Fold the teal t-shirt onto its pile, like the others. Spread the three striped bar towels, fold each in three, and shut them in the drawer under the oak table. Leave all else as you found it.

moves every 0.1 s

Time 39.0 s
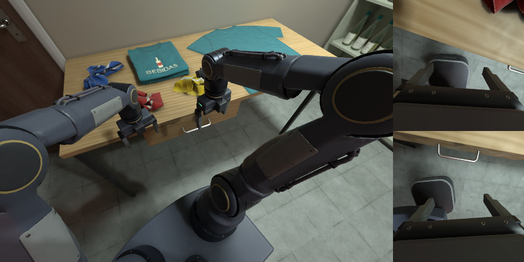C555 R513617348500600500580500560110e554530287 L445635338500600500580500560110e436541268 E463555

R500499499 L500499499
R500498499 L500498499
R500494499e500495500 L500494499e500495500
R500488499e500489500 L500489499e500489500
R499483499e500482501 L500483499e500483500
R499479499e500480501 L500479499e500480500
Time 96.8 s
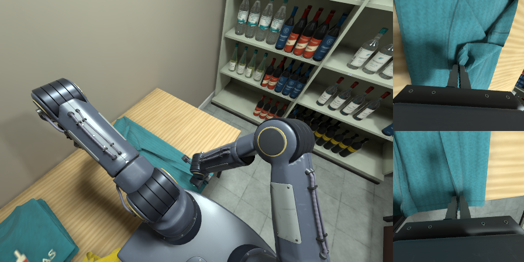C554 R506692315506600508558490581005e545569295 L396691365528588539551452572003e413570325 E534554

hold
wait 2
R500500498 L500499499500500500510
R499500498499500501507 L499499498499500500509
R499500497498500502500 L499499497499500501500
R499500497497500503515 L499499497499500501517
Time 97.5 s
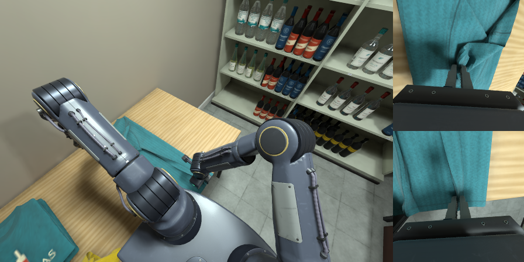C554 R505692314504600506558493581005e546570296 L396691364527589538551453572013e413569326 E534554

R499500497496500503500 L498499496499500501500
R499500497496500503519 L498499496498500501511
R499500497497500502500 L498499496
R499500497498500501500 L499498497499500501500
hold
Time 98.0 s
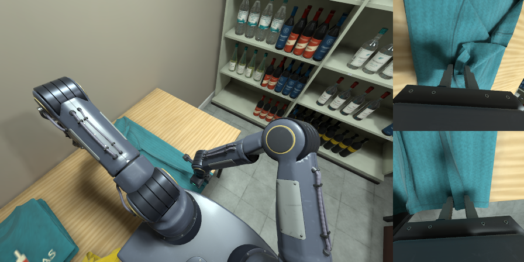C554 R505692313500600500558500582024e551572297 L395690363525590536552456573024e414569326 E534554

hold
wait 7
R500499498498500502500 L499500498499500501500
R499500497495500504500 L498500497498500502500
R498500496493500506500 L496499495497500502500
R497500494490500507500 L493499492496500503500
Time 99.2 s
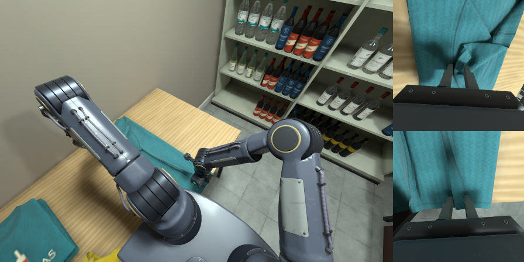C554 R504692312496600494558507581024e556575299 L394691362524591533553459575024e415568327 E534554

R496499492488500508500 L490499489496500503500
R494499489487500509500 L487500486495500504500
R490498484487500509500 L481500479495500503500
R487498481489500509500 L479499476496500503500
R489497483492500507500 L482499477496500503500
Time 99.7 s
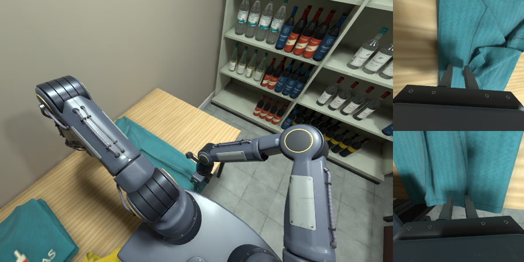C554 R500692306481594473555533577024e568586301 L386691354518595526555468578024e415569327 E534554

R493496489495500504504 L489497484496500503504
R499493496499500500500 L494494490495500504500
R502491501502500498507 L497491493494500504507
R504487504504500497500e499487496 L498487493494500504500
R506483507505500497500 L498483493494500504503
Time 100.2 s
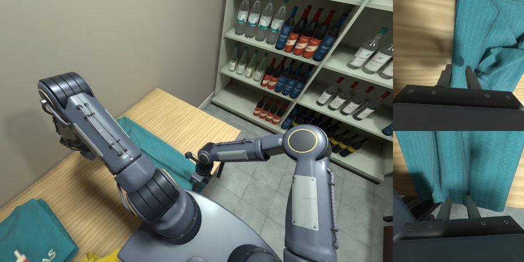C554 R499688305480594472554534577031e569584301 L382687349512598517556479580031e418565328 E534554

R508478510505500497500 L499479494494500505500
R509475513504500497505 L499475495494500505503
R512471516504500497500 L500471495494500504500
R515469519504500497500 L501469495494500504500
R517467522505500497500 L501468495495500504500
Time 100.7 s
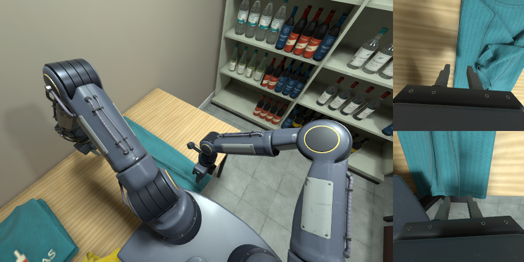C554 R504675313485597479556525579036e571574296 L382674347504600506557492582037e428556328 E534554

R517470522504500497504 L502471496495500503503
R514475519503500498500 L501476496496500502500
R512481515502500499500 L501481498497501502500
R507490507501500499500 L501489498
R503496502
